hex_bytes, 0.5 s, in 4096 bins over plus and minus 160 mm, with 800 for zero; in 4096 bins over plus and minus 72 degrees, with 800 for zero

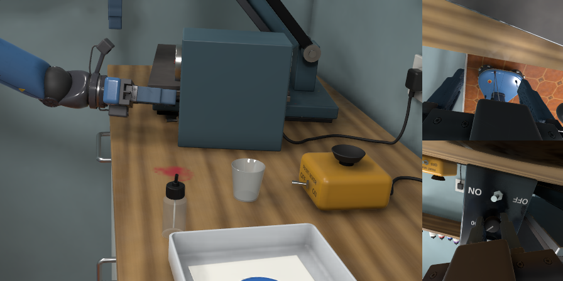R -59 349 1071, 100 5 3, -5 38 92, 27. L -210 257 1357, 0 100 0, 18 0 -98, 94. Camera 430, 2 37 93, 100 -6 0

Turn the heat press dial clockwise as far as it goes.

7F48077EF7FB8007FA27C7FF800800800800800000
